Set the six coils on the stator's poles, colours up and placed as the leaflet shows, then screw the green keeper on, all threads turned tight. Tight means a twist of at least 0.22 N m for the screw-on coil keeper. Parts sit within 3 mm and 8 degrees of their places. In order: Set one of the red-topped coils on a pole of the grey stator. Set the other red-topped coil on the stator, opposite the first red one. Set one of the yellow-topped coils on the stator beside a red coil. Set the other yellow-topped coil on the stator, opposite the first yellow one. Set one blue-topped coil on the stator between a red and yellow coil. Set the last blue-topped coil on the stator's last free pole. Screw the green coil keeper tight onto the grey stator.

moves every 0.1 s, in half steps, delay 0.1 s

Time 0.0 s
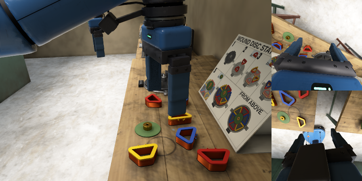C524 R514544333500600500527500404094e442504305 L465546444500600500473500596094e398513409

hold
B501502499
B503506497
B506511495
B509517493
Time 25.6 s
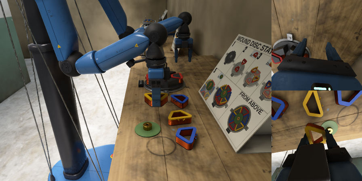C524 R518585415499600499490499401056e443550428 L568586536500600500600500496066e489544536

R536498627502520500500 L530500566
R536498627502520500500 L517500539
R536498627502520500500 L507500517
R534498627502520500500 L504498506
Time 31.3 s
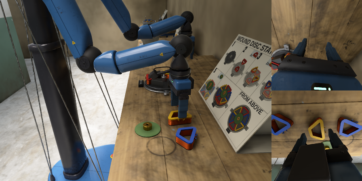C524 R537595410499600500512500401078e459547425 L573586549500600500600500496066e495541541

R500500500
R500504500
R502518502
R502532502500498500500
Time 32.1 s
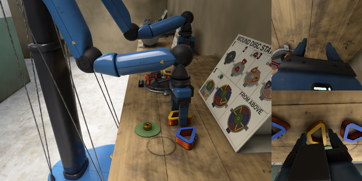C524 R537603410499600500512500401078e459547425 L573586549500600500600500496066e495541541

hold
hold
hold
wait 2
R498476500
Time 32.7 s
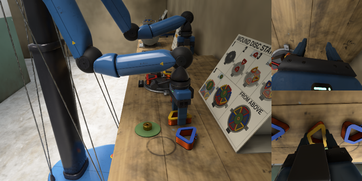C524 R537604410499600500512500401056e459547425 L573586549500600500600500496066e495541541

R498452502
R499434514500506498500
R496426532500514500500
R490436563500520500500
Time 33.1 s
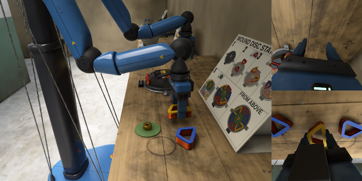C524 R537596411500600500510500401056e459547426 L573586549500600500600500496066e495541541

R488456593500524500500
R484478611500528502500
R484492619500532502500
R484498621502534500500
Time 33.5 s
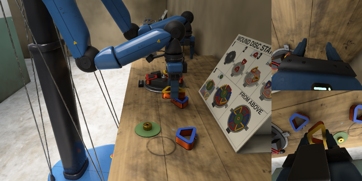C524 R534586429500600499492499400056e457547430 L573586549500600500600500496066e495541541

R484498621502534500500
R482498621502534500500
R482500621502532500500
R484502619500530500500
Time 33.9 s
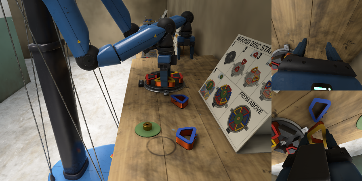C524 R530585456500600500466499406056e456548437 L573586549500600500600500496066e495541541

R486502613500526500500
R488506591502520500500
R490510565502514500500
R494512536
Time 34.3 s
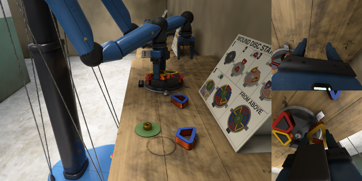C524 R527586480500600499449499414056e458546444 L573586549500600500600500496066e495541541

R499510512
R500504502
R500500500
hold
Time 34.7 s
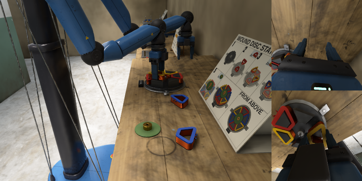C524 R526589484499600500446500416056e458546446 L573586549500600500600500496066e495541541

hold
R500506500
R502514500
R502518500
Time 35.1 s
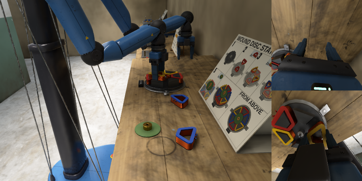C524 R526590484499600500446500416056e458546445 L573586549500600500600500496066e495541541

R500520500
R498526500
R498528500
R500526500
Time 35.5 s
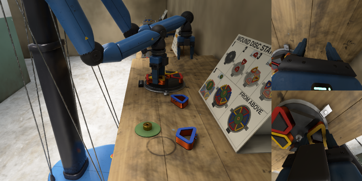C524 R526596484499600500446500416056e458546445 L573586549500600500600500496066e495541541

R500520500500500498510
hold
R498500500
hold
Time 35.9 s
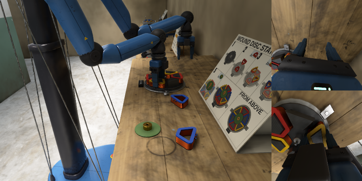C524 R526599484500600500446500416063e457546445 L573586549500600500600500496066e495541541

hold
R500500500
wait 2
R500478500
R500456498
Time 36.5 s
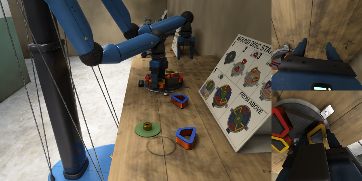C524 R526599484500600500446500416066e457546445 L573586549500600500600500496066e495541541

R500450496500498500500
R501456488500496502512
R503466462500486502500
R506478434500476500500
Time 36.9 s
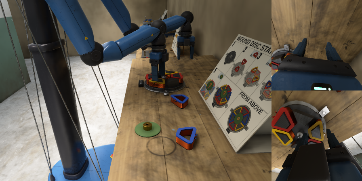C524 R527589482500600500449500414067e458546445 L573586549500600500600500496066e495541541

R508488406500466500500
R510494388500456500500
R510498384498448500500
R510500384498444500500
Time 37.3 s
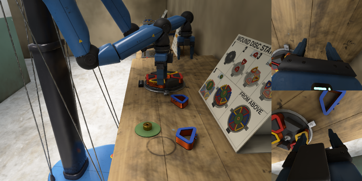C524 R529586461500600501476501403078e455547439 L573586549500600500600500496066e495541541

R510500384498440500500
R510500384498438500500
R510500384498438500500
R510500384498438500500
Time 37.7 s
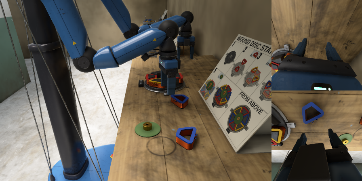C524 R531586435500600500522500402078e454548432 L573586549500600500600500496066e495541541

R512500385498438500500
R512500385498440500500
R510500382500442500500
R512500383500444500500
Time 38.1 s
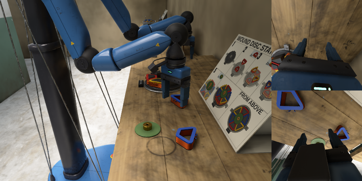C524 R533586413500600500559500420078e457547426 L573586549500600500600500496066e495541541

R512508385498448500500
R509518392498454498500
R508530418498466498500
R506538446498476500500
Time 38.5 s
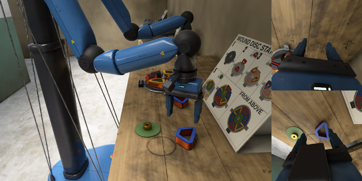C524 R536589385500600501587501451078e463544418 L573586549500600500600500496066e495541541

R504530474
R502516494498496500500
R500508500
hold
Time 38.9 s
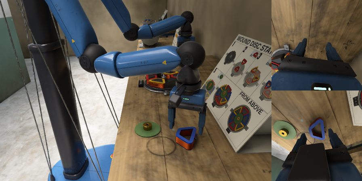C524 R537595381500600500591501459078e465543415 L573586549500600500600500496066e495541541

hold
hold
R500516502
R500534504
R500536502
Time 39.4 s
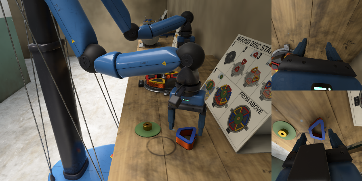C524 R537597381500600500591500459078e465543415 L573586549500600500600500496066e495541541

R502530500500500498468
R500522500
R498512500
R500504500
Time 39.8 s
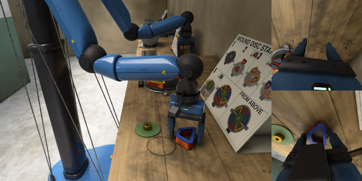C524 R537603381500600500591500459078e465543415 L573586549500600500600500496066e495541541

hold
hold
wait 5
R502498500
hold
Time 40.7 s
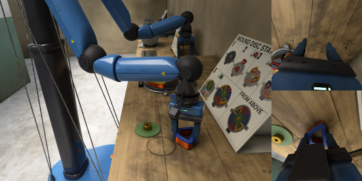C524 R537604381500600500591500459056e464543415 L573586549500600500600500496066e495541541

hold
hold
R498476500
R500452502
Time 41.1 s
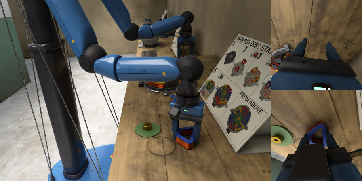C524 R537604381500600500591500459056e465543415 L573586549500600500600500496066e495541541

R501434514500504500500
R502426532500510502500
R504438564500514502500
R506456595500516500500
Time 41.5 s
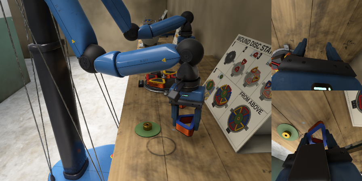C524 R537591384500600500590500456056e465544416 L573586549500600500600500496066e495541541

R506478613500520500500
R508492621500522500500
R508498623502524500500
R508498623502524500500
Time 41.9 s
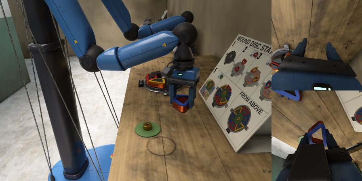C524 R539586408500600499582500443056e462545424 L573586549500600500600500496066e495541541

R508498623502524500500
R508498623500526500500
R508500623500526500500
R508500625502524500500
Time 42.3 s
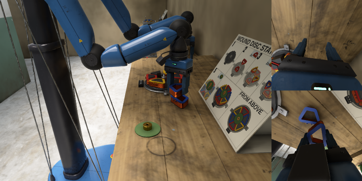C524 R540586431500600500572500430056e462546432 L573586549500600500600500496066e495541541

R508498625502524500500
R508498623502522498500
R508500619502520498500
R508502613500518500500
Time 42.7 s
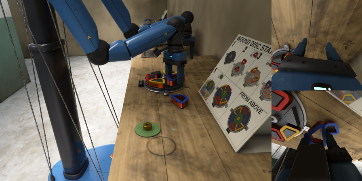C524 R541586462500600500556500417056e466544440 L573586549500600500600500496066e495541541

R508506593500512500500
R504510566502508500500
R502510536
R501508512
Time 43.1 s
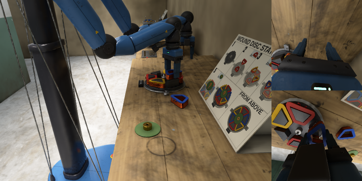C524 R542588482500600500547500412056e471540449 L573587549500600500600500496066e495541541

hold
hold
hold
hold
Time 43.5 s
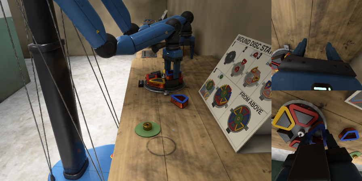C524 R543589484500600500547500412056e471540449 L573586549500600500600500496066e495541541

R498506500500502500500
R498516500
R498520500
R498520500
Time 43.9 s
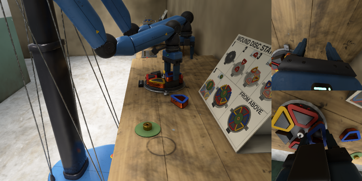C524 R543591484500600500546500411056e471540449 L573586549500600500600500496066e495541541

R498524500
R500528500
R500524500
R500520500500500500510
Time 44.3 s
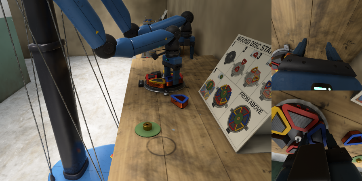C524 R542598484499600500546500411056e470540449 L573586549500600500600500496066e495541541

R500510500
hold
hold
hold
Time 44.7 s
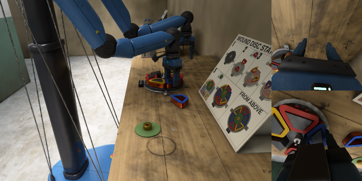C524 R543599484500600500546500411061e471540449 L573586549500600500600500496066e495541541

hold
hold
hold
R498476500 L494498476500498500512
R498454500 L485498449500496500500
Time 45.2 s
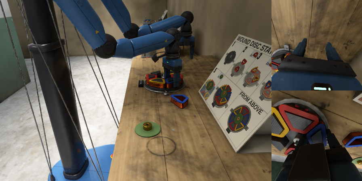C524 R542599484499600500546500411066e471540449 L573586549500600500600500496066e495541541

R498450496500498500500 L477500418500494500500
R495456486500494500486 L471500396500490500500
R483466461500482500500 L468500384500486500500
R470480432500470500500 L466500377500484500500
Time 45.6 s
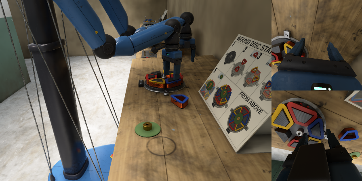C524 R542589482500600500548500412066e470541448 L569586532500600500600500501078e491543535

R462490409500456500500 L466498375500484500500
R457496395498446500500 L464500375498482502500
R455498391498440500500 L464500377498482502500
R455500393498434500500 L466500377498482500500
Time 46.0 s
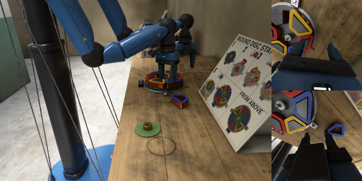C524 R533586461500600500577500436052e460546440 L561586501500600500599500516078e487544527

R455502393498432500500 L468500378498482500500
R455502393498430502500 L468498378500482500500
R455500395500430502500 L466498375500482500500
R455500395500432500500 L466500375498484500500
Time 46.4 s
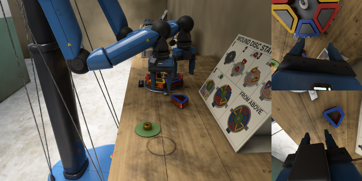C524 R524586437500600500599500483052e448549432 L554586474500600501596500529078e487542517

R455502393498434500500 L468506380498486500500
R455502391498434500500 L469514388498488500500
R455508391498438500500 L478530414498490500500
R459516397498446500500 L486540445498492500500
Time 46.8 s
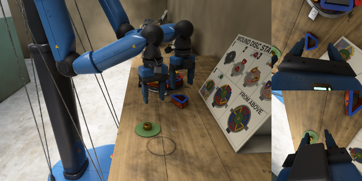C524 R514587413500600501594499533052e440550429 L547589448500600501592500539078e489538504

R467532422498458502500 L494532474
R479542450498472502500 L500518494
R490532475496486500500 L502506500
R497518492498494500500
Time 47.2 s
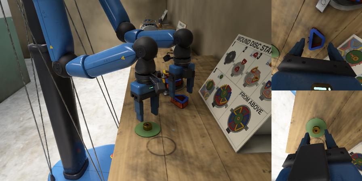C524 R508594398500600501581500558052e436551429 L546595443500600500591500541078e490535500

hold
hold
hold
L500518500
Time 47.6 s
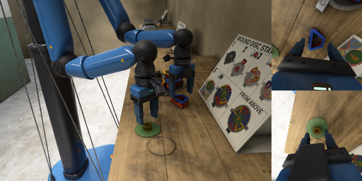C524 R508595398500600500580500559052e436551429 L546595443500600500591500541078e490535500

L500536500
L500538500
L502530500500500500468
R500500500 L500520500
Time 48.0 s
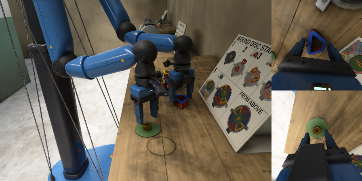C524 R508595398500600500581500559052e436551429 L546601443500600500591500541078e490535500

L500512500
hold
hold
hold
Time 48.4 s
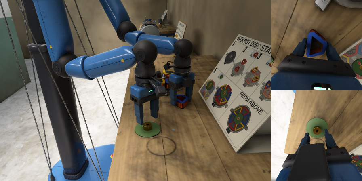C524 R508595398500600500581500559052e436551429 L546604443500600500591500541060e490535500

hold
hold
hold
L500476500
L498452504500502500500
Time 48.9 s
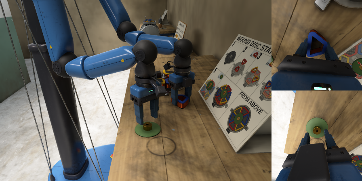C524 R508595398500600500581500559052e436551429 L546604443500600500591500541056e490535500

L497432514500514500500
L492424532500530500500
L484438561500546500500
L476460589500556502500
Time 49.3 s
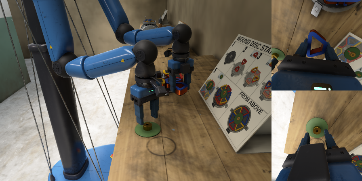C524 R508595397500600500581500559052e436551429 L545589448501600499597500526056e488537503

L473478604502564502500
L473492608502570500500
L473498610500572500500
L473500608500572500500
